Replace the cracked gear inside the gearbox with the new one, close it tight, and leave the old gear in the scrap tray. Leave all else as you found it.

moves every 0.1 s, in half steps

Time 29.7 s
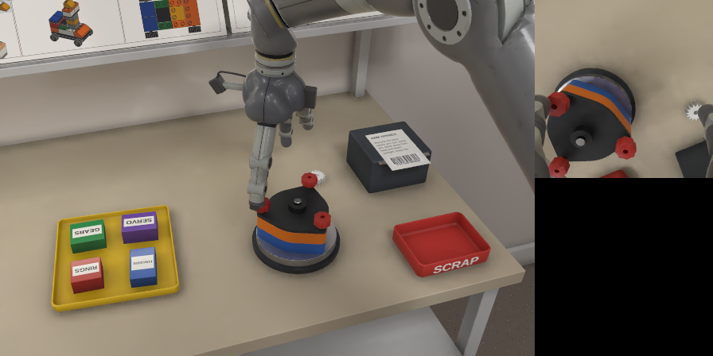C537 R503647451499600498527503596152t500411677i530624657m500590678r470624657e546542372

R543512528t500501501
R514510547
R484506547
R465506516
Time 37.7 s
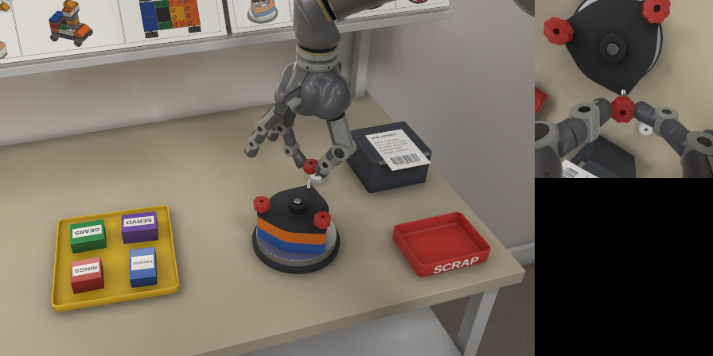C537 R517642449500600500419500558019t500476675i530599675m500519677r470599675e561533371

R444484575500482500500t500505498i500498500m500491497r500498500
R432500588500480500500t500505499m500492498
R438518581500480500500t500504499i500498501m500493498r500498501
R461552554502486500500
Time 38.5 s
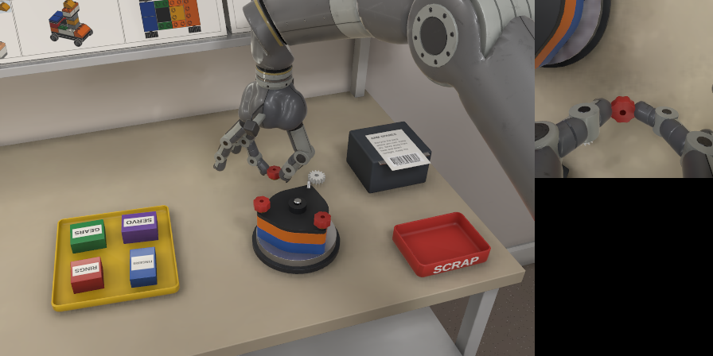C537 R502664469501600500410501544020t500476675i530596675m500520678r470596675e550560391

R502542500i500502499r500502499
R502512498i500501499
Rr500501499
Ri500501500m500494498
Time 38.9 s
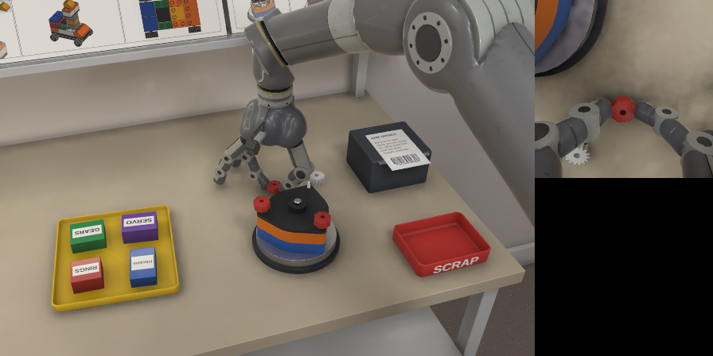C537 R502670469500600500410500544020t500476675i530598674m500520678r470598674e550561392

R500500500
Rt500503499i500501500r500501500
R500500500500496500500t500501499i500499500m500498499
R500500500500494500500t500499500m500501500r500499500
R500500500500494500500t500498500m500502500
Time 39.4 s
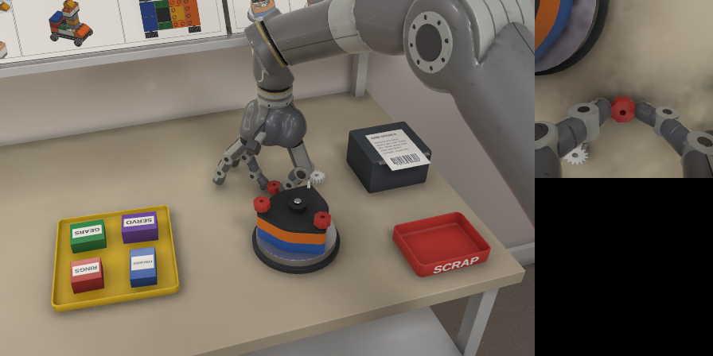C537 R502670469500600500409500542021t500476675i530598674m500520678r470600674e550561392

R500500500500494500500t500497500m500503500
R502500500500494500500t500496500m500504500
R502496500500494500500t500494500i500511494m500507500r500510495
R500458500500496500500t500496500i500515491m500506500r500517490
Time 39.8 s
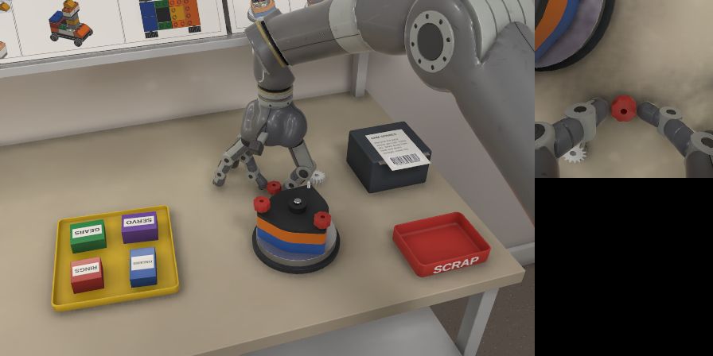C537 R502669469500600500407500537030t500471675i530600673m500525678r470600673e550561392

R500408500i500516490r500516491
R500380500i500513491m500502500r500515490
R500380498i500509494m500501500r500511492
R497414478498502500500i500507495m500499500r500507494
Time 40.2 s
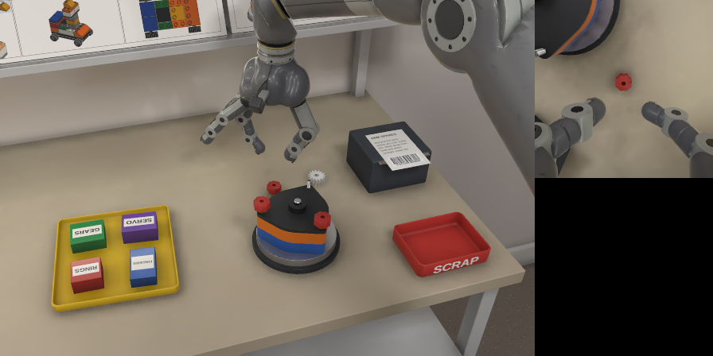C537 R502646469500600501407499537037t500469675i530619662m500529678r470620661e552553387

R493452450498508500500i500506495m500499500r500504496
R490478424498512498500
R487488409498514498500
R487498401500516500500
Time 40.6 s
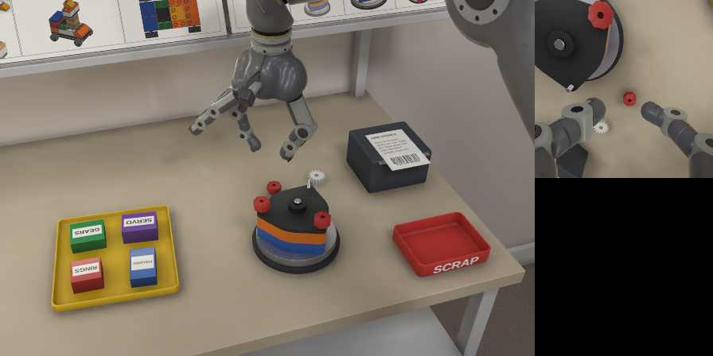C537 R500640454500600500410500544036t500469675i530624657m500528678r470624657e554541376

R489504402500516500500
R490512412498514500500
R490520428498510498500
R494516458498506498500
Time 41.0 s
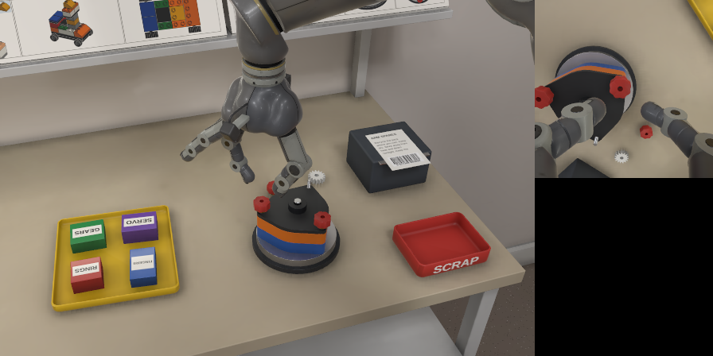C537 R498642435500600501415500553036t500469675i530624657m500528678r470624657e555532365

R497504486
hold
hold
R498514500t500502500m500499500
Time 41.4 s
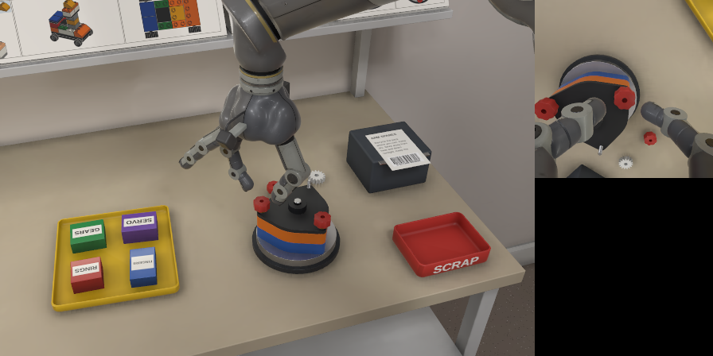C537 R497643433500600500416500554036t500469675i530624657m500528678r470624657e555532365

R498528502i500499501m500496499r500499501
R500532502i500501500m500499500r500501500
R500526500t500502500i500499501m500496499r500499501
R500516500500498502500t500502500i500501500m500498500r500501500
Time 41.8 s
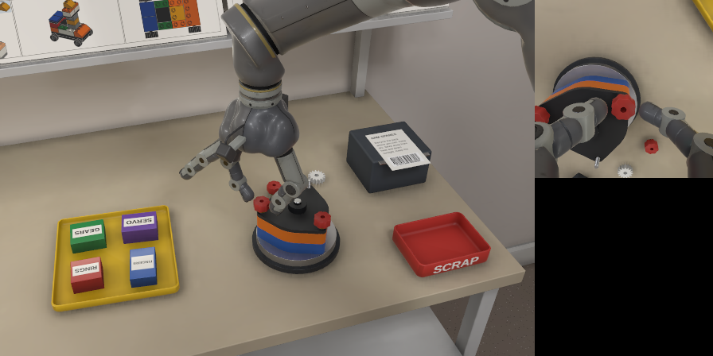C537 R497649433500600500416500554031t500471675i530625657m500526678r470625657e553534367

R500506500500494500500t500504500m500496500
R502500500500494500500m500497501
R500498498500486500500t500504501m500496501
R500498500500450500500t500504500m500496500
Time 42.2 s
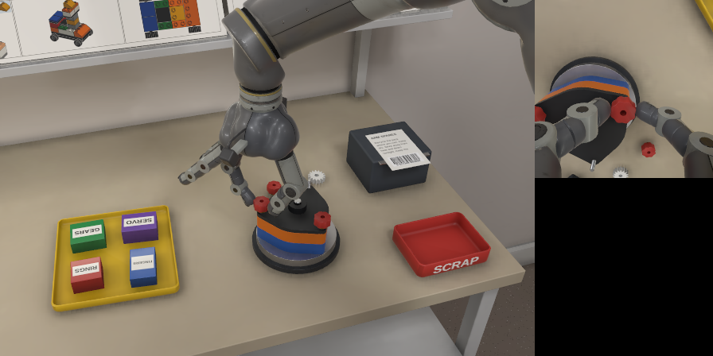C537 R497650433500600500412500548024t500475676i530624658m500522678r470625656e554534367

R500500500500414500500t500504501m500494500e512500507
R502500500500398500500t500501500m500497499r500499501
R500500500500396500500t500504498i500499501m500493497r500496503
R500500502500396500500t500507497i500495505m500489495r500493506
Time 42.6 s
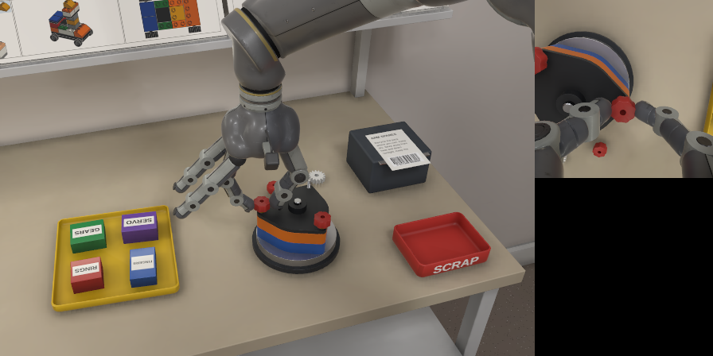C537 R497650433500600500403500477021t500476676i530624658m500520678r470624658e557534370

R500500502500400500500i500491508m500488496r500493506
R500498500500424500500t500507498i500492507m500488496r500492506
R500494500500450500500i500492506r500492506
R500488500500462500500i500493505r500492506
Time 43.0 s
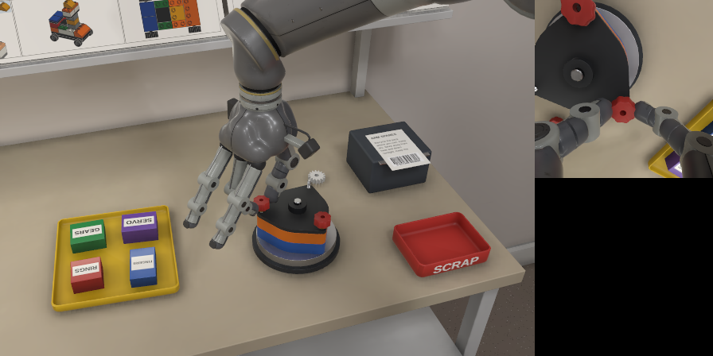C537 R497649433500600500429500429019t500477676i530616665m500519678r470615664e561535373

R500480502500468500500i500495503r500492505
R500472500500482500500i500499501r500492505
R500468500r500492505
R500478500r500492505
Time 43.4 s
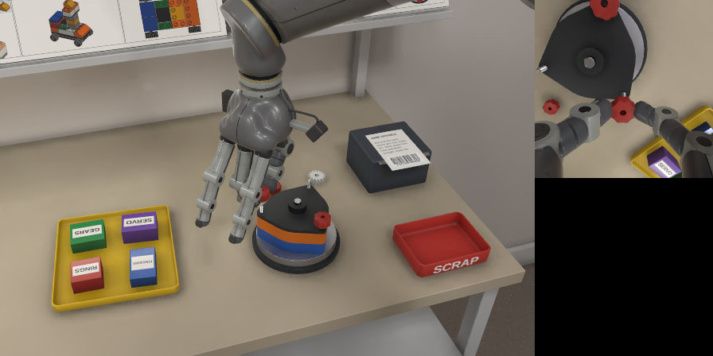C537 R497643433500600500444500417019t500477676i530605672m500519678r470605672e563533372

hold
hold
R500500500
R502498496
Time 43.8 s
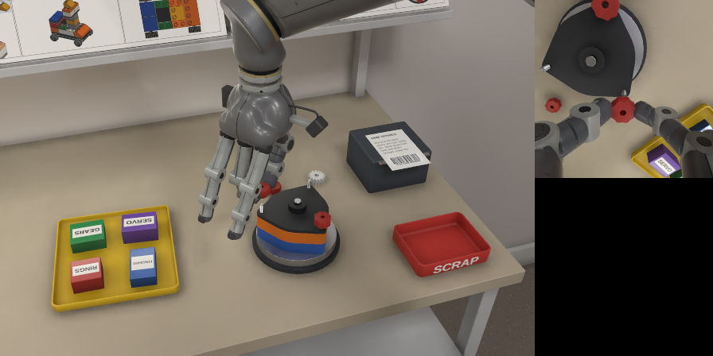C537 R497643433500600500444500417019t500476676i530607671m500519678r470599675e563533371

R515490479500510500500t500506498m500491497
R532482458500524500500
R547482440500534500500m500492497
R552488429500538500500t500505498
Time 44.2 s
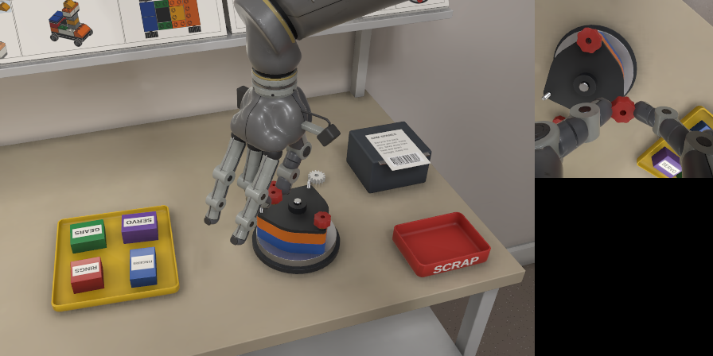C537 R502640427500600500434500425019t500476676i530607671m500519678r470599675e567527363

R554498425498540500500m500493498r500501499
R554506425498540500500i500502498
R547514436498534500500i500503498
R536526450498526500500r500499500
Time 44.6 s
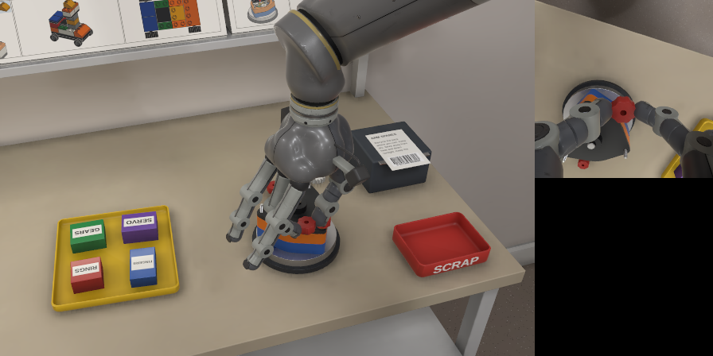C537 R514640411499600501415500448020t500477675i530606672m500520678r470599674e573519349

R521562473498514498500
R506596492i500503498
R500610500r500501500
R500604500500500500500t500504499
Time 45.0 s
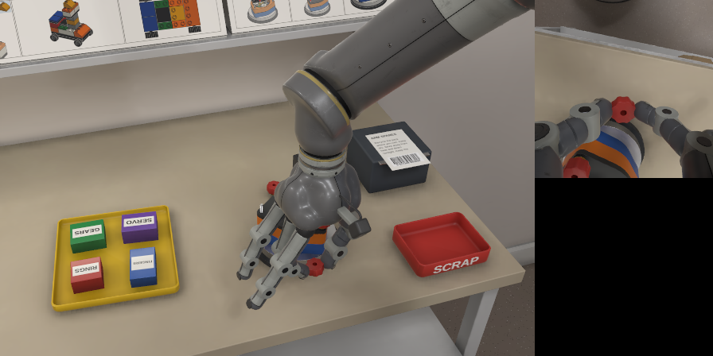C537 R517660406501600499410500456020t500477675i530609669m500520678r470599675e569523357

R500570500i500501499
R500532500
R500508500
hold
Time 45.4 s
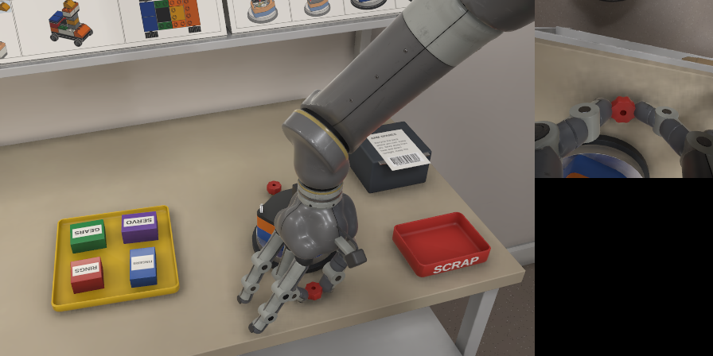C537 R517669406500600500410500456020t500476676i530606671m500520678r470600675e566526362

hold
hold
R500500500500498500500t500504499i500504498m500495498r500501499
R500500500500494500500t500501500i500501499m500498500r500500499
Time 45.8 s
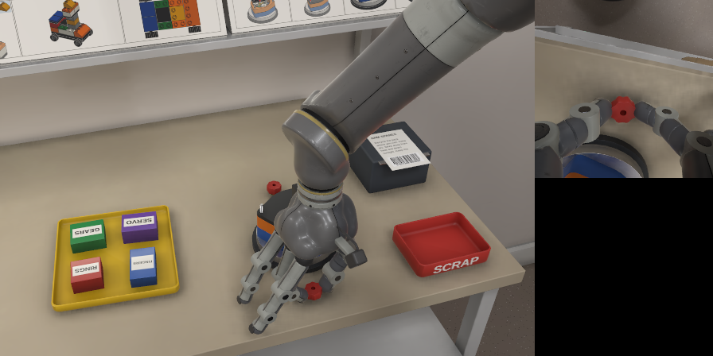C537 R517669406500600500411500455020t500476676i530607671m500520678r470600674e566526362

R500500500500492500500t500499500i500499500m500501500r500500501
R502500500500494500500t500498500i500498502m500502500r500500501
R502500500500494500500t500496500i500496503m500503500
R500492500500494500500t500495500m500504500r500499500
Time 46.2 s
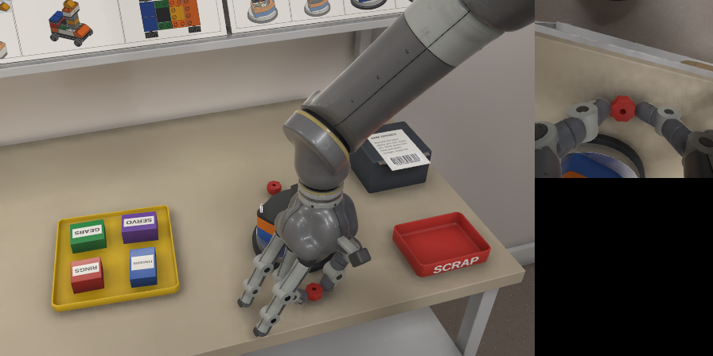C537 R517669406500600500413500450026t500473676i530605672m500523678r470600675e566526363

R498448500500496500500t500494500i500510493m500508500r500509494
R500400500t500496500i500510493r500517489
R502378500i500515488r500519487
R502386506t500499500i500511491m500500499r500514490
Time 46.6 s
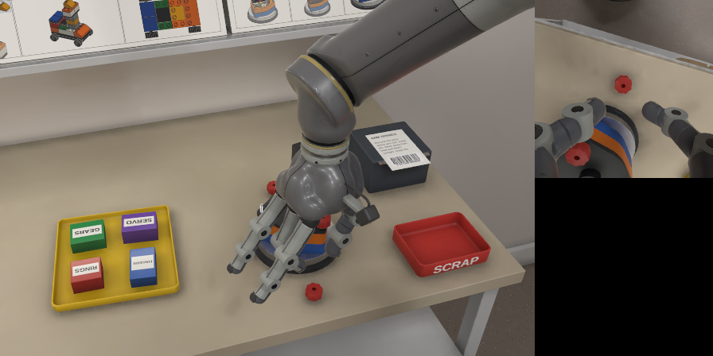C537 R517648406500600500414500449037t500469676i530613667m500530678r470617664e573520352

R506424536500506500500t500501500i500509493m500499500r500509492
R511466568498512500500i500506496r500506495
R516496585498516500500i500505496
R516510581500516500500i500506494
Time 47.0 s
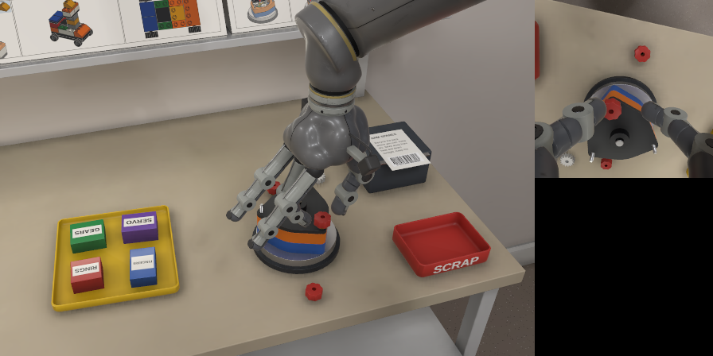C537 R520642420499600500410499457035t500470676i530620661m500529678r470625657e574520354

R510510548i500506495
hold
Ri500505496
Ri500503497
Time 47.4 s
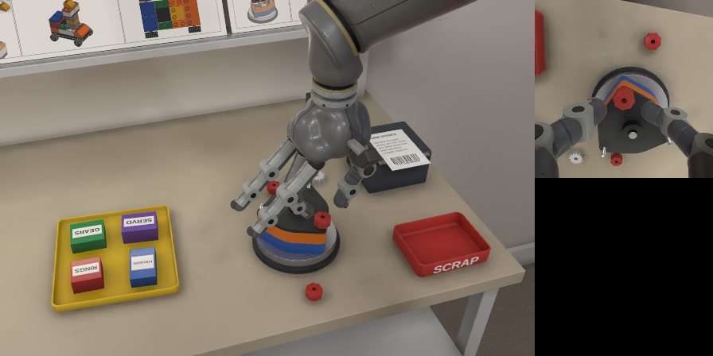C537 R521643424499600500409500459035t500470676i530624657m500528678r470625657e574522358

R498502500t500501500i500501499m500498500
R498512500
R498524500m500499500
R498530500
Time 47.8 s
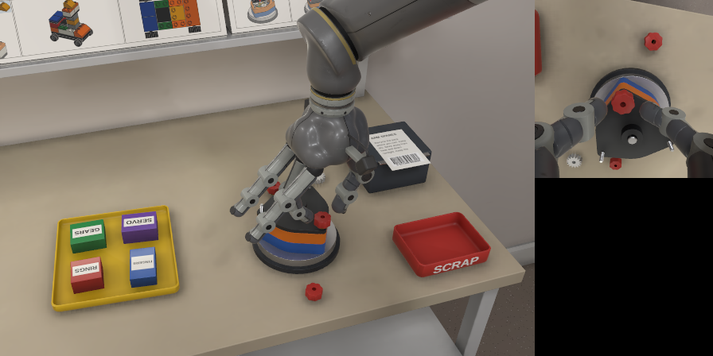C537 R521646424500600500409500459033t500471676i530625657m500527678r470625657e573523359

R500528500t500504500m500495500
R500516498500498500500t500505500m500494500
R500504500500494500500t500505500m500494500
R500498500500494500500t500505500m500494500
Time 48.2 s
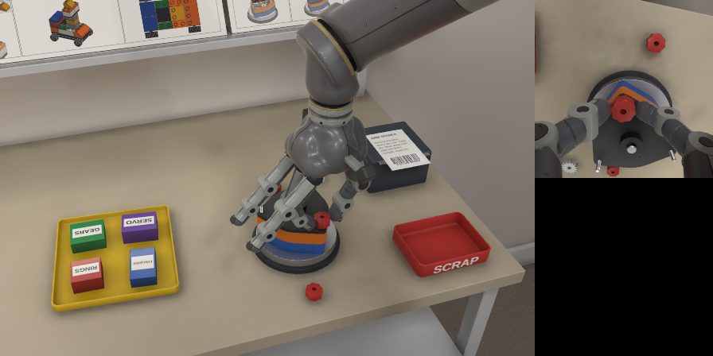C537 R521649424500600500410500456024t500475676i530625657m500522679r470625657e572524361

R500498500500488500500t500502500m500498500
R500500500500454500500t500502499i500499501m500495498
R500500500500418500500t500505498i500495504m500490496r500496503
R500500500500402500500t500508497i500493506m500487495r500492507
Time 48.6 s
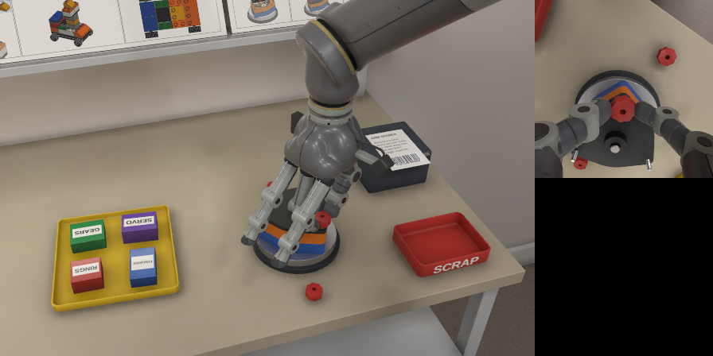C537 R520649424500600500437500422021t500476676i530622660m500520678r470622659e574524362

R500500500500400500500i500493506m500489496r500493506
R500500500500402500500i500492506m500488496r500492506e512504509
R500500500500406500500i500492506r500492506
R500498500500428500500i500492506r500492505
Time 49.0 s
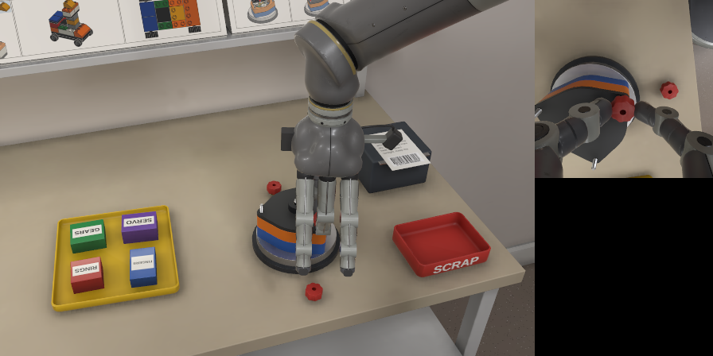C537 R520649424500600500498500400020t500476675i530614666m500520678r470613666e578525365

R500494502500452500500i500492505r500492505
R500486502500464500500i500493505r500492505
R500480500500468500500r500492505
R500472500500480500500i500496502
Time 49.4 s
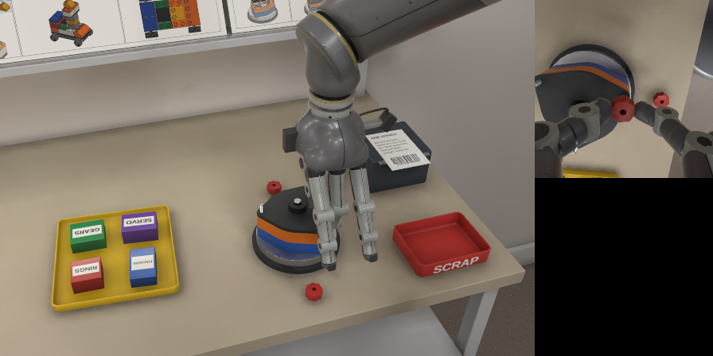C537 R521646424500600500532500405020t500476675i530606672m500520678r470602673e580525365

R500468500i500502499
R500478500i500502498
Ri500499500
hold
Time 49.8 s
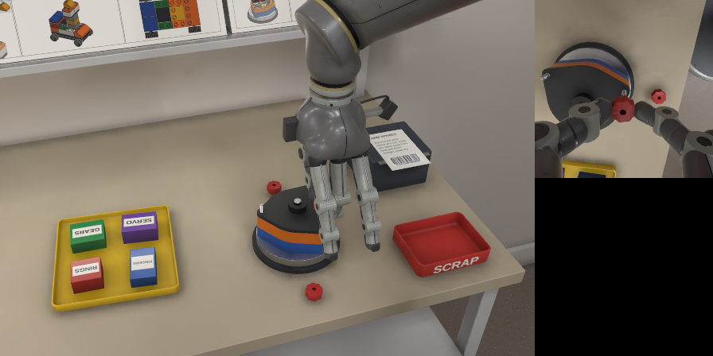C537 R521642424500600500533500406020t500476675i530605672m500520678r470600674e580524363

Ri500495503
R504500496500506500500i500495503m500489496
R525494481500530500500t500506498i500496502m500490496
R550490463500554500500m500491497
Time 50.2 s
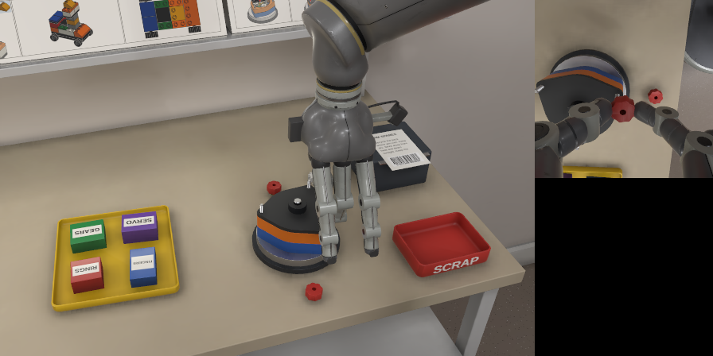C537 R524642421500600500517500402020t500476675i530599675m500520678r470600674e581522360

R560498455500566500500
R556518455500562500500t500505499i500499500
R533558474500538500500m500492498
R512594491i500499500r500501499
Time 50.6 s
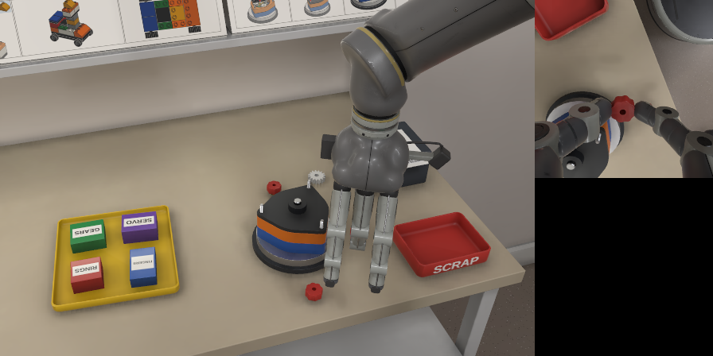C537 R534650414500600501481500402021t500476676i530598675m500520678r470600674e583519352

R502612502
R498604500
R500570498500500500500i500501499m500492497r500499500
R498534498
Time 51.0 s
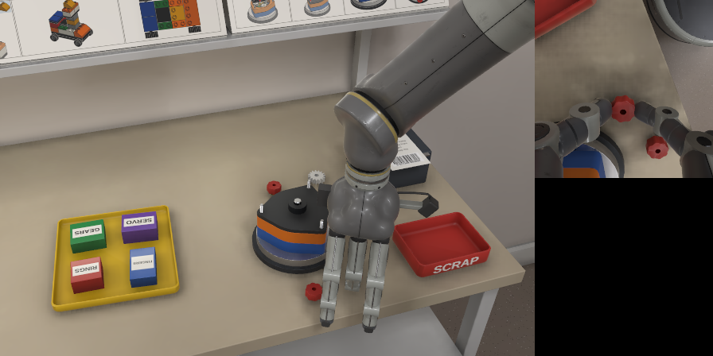C537 R534669414500600499480499402021t500476676i530597675m500520678r470600674e579526366

R500510500i500502499
hold
hold
R500500502500496500500t500504499m500494498
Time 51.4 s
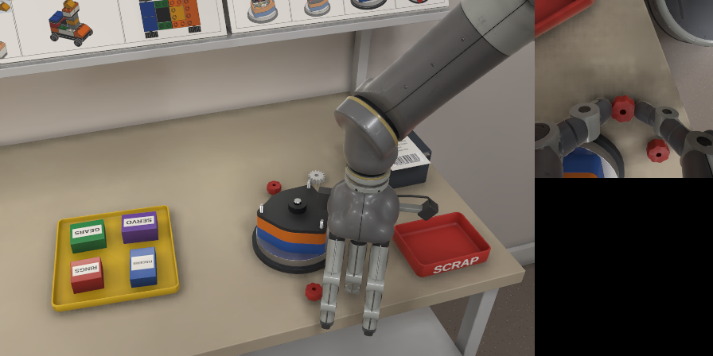C537 R534670414500600500481500402021t500476676i530599674m500520678r470600674e579526367

R500500500500494500500t500501500m500498500
R500500500500494500500t500499500i500499500m500501500
R500498500500492500500t500498500m500502500
R500500500500492500500t500497500m500503500
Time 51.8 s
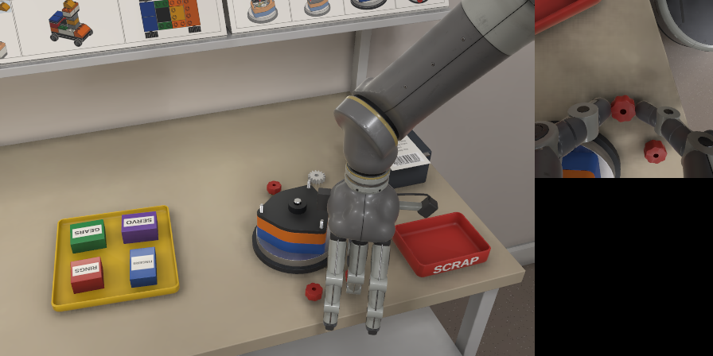C537 R534669414500600500487500401024t500474676i530598674m500522679r470600674e579526367

R500492500500494500500t500496500m500504500
R500448500t500494500i500511494m500507500r500512493
R500400500i500515492r500516490
R500380498i500520488r500516489
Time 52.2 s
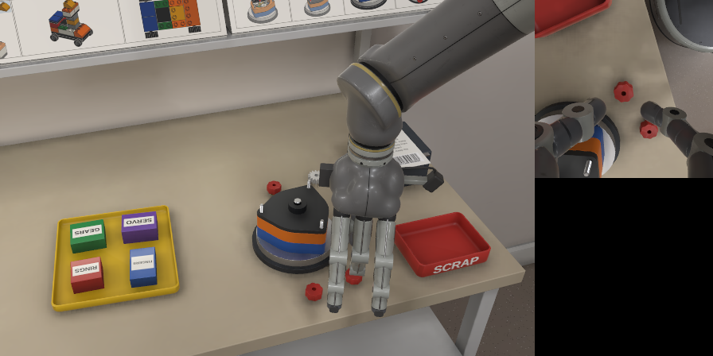C537 R534655414500600500489500401036t500469676i530610668m500528679r470612667e582522360

R498386502500504500500t500498500i500516489m500503500r500513490
R489424513498524500500t500490500i500510492m500510500r500510493
R479464519498550500500t500482500m500518500
R469488530496570500500t500476499i500502498m500524499r500503497
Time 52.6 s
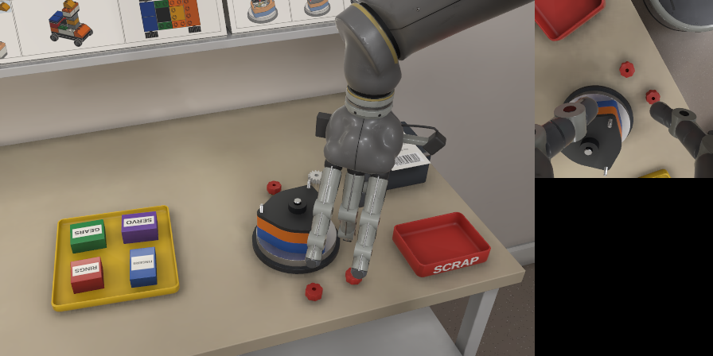C537 R530641417499600500463500407061t500457676i530621660m500542679r470624658e583518351

R464490536496582500500t500473499i500504496m500526499r500501499
R464492538498588500500t500474499m500525499
R464496536500590502500
R462500536500590502500
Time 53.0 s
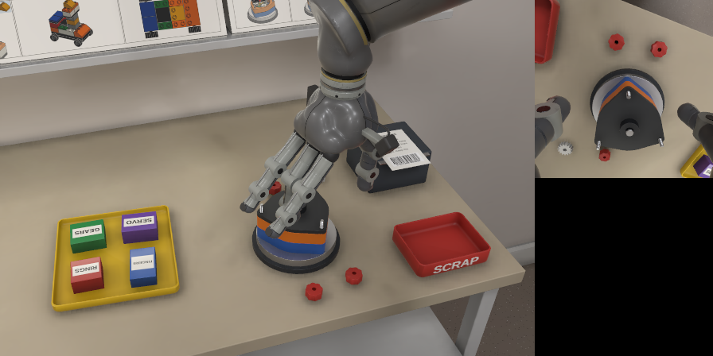C537 R522639425498600499413498452115t500430676i530622660m500569678r470625657e578522358

R462500536500588502500t500495500m500503500
R462504536500586502500
R464508534500586502500
R469512530502574502500
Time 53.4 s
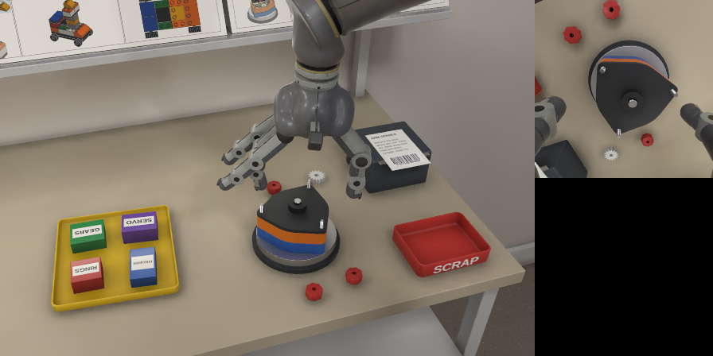C537 R514641433497600500401497516120t500427676i530622660m500571678r470625657e571526363

R475512525502558502500
R487508513502532502500
R496502504502510502500
hold
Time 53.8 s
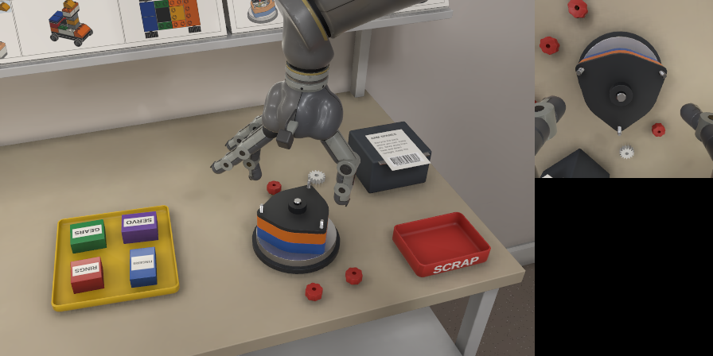C537 R511642436497600502407496536121t500427676i530622660m500571678r470625657e567528365

hold
R500534500
R500570500
R500584500
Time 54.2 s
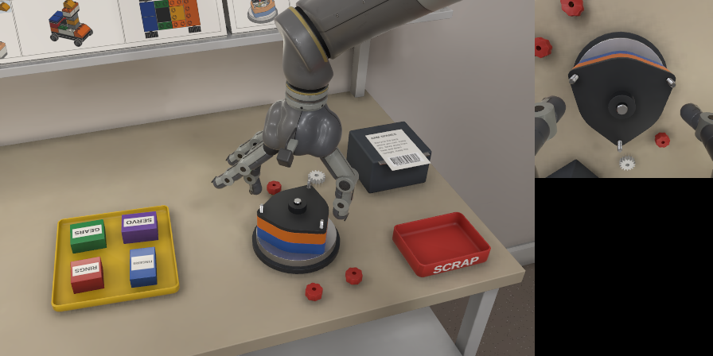C537 R511650436496600502407496536121t500427676i530622660m500571678r470625657e566530368

R500576500
R500556500
R500534500
R500514498
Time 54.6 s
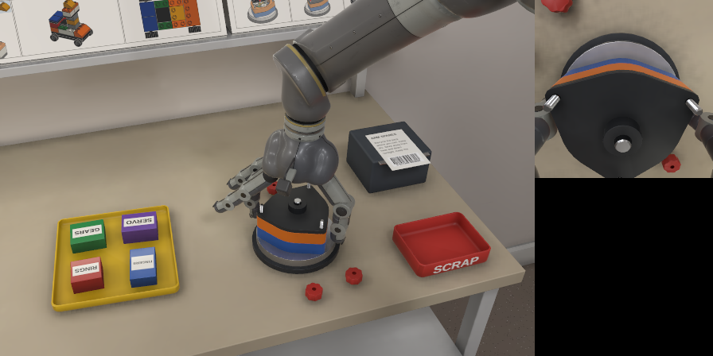C537 R511663436496600501407496536121t500427676i530622660m500571678r470624657e563534373

hold
R500500500
Rt500508500i500503497m500496500
Rm500495500
Rt500506500m500495500
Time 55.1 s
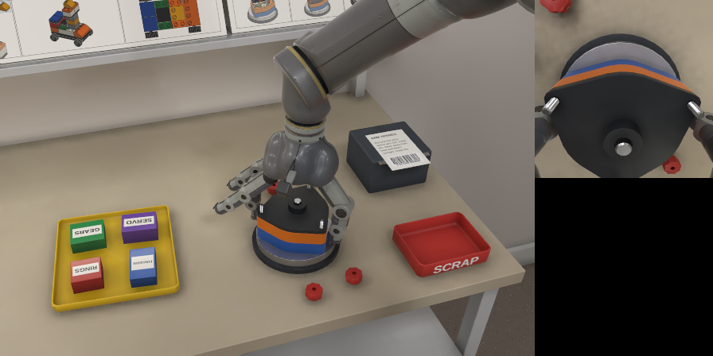C537 R511663436496600502407496536112t500432676i530621660m500568678r470624657e563534373

Rt500502500m500495500
Rt500496500m500495500
Rm500495500
Rm500495500
Rt500498500m500495500
Rm500495500
Rt500504500m500498500
Rt500508500i500502498m500494500r500498502
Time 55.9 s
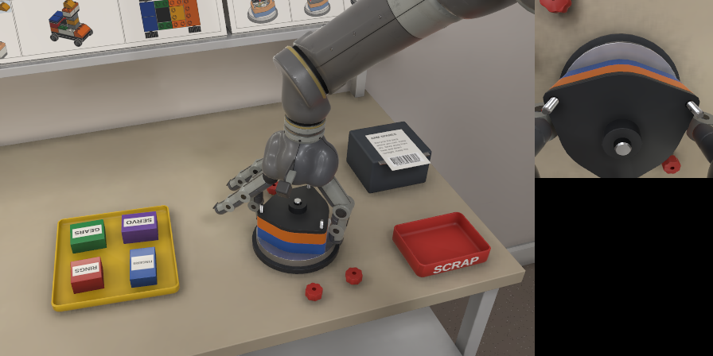C537 R511663436496600502407496536105t500430676i530621660m500559678r470624657e563534373

Rt500512501i500499501m500487500r500493506
Rt500514501i500495504m500481500r500493506
Ri500493505m500481499r500492506
R502498500t500514500i500492506m500479499r500492506
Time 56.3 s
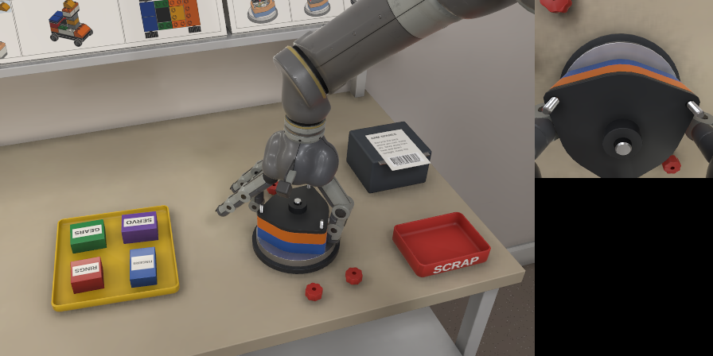C537 R511663436496600502407496536099t500435676i530615665m500557678r470617663e563534373

R502490500i500492505r500492506
R500480500i500492505r500492505
R500468500i500493504r500492505
R500462500i500493504r500492505
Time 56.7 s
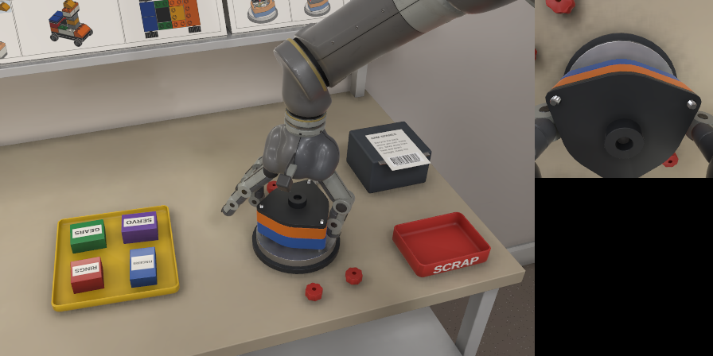C537 R511659436496600502407496536099t500435676i530606671m500557678r470607670e564533372

R500456500i500493504r500492505
R500446500
R500434500i500496502
R500430500
